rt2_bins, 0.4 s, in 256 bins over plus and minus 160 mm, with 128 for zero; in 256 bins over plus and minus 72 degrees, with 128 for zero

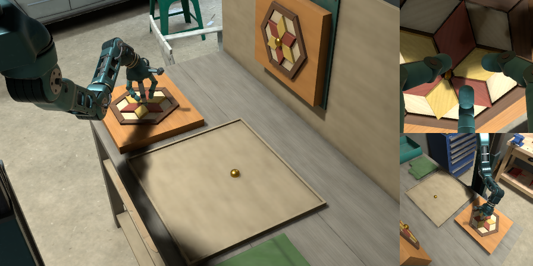R 450 404 91, 4 -9 -100, -97 -24 -2, 37, tips 0 -26 153, 24 14 152, -23 13 152. Base. Camera 43 -1060 1098, 31 72 -62, 90 -43 -6

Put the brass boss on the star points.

0 155 41 128 131 128 84 194 128 125 129 131 130 130 125 131 130 128 128 128
